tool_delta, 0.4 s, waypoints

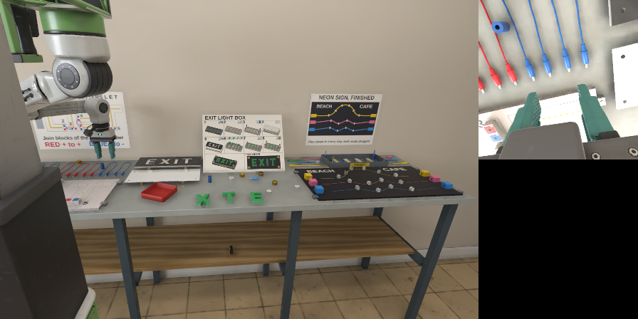R -608 429 1130, 0 100 0, 100 0 4, 50. Base. Camera 537, 1 36 93, 100 -2 0

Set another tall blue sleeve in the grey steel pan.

R500500500 B500536500
